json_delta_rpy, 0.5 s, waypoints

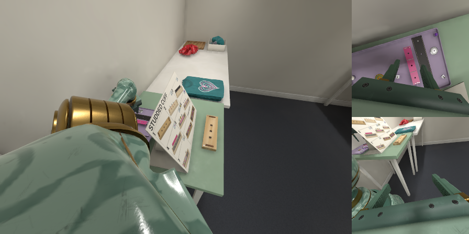R 276 -215 71, 42 81 -42, 89 -45 3, 110. L 154 648 77, -4 30 -95, 97 25 4, 55. Base. Head 60 45. Camera 109 71 570, 35 62 -70, 87 -50 0

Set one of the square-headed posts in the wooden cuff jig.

{"right": {"position": {"x": -0.1, "y": -0.3, "z": -0.2}}, "left": {"position": {"x": 11.7, "y": -11.1, "z": -20.1}, "rotation": {"roll": -15.3, "pitch": -2.4, "yaw": -28.6}, "grip": 0.20}}
